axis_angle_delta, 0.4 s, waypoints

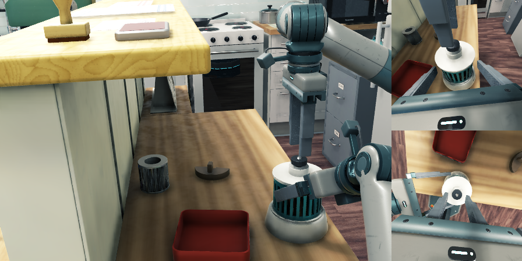R 488 -73 208, -1 0 -100, 11 -99 0, 52. L 477 -41 114, 24 -77 -59, -95 -31 0, 122. Camera 694 722 562, 2 -93 -36, -100 -1 -5

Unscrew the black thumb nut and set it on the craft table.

right position: 0.0 0.0 0.0; rotation: 0.00 -0.01 -1.00 58.2
left position: 1.1 -3.4 -2.5; rotation: 0.19 -0.98 -0.08 0.4
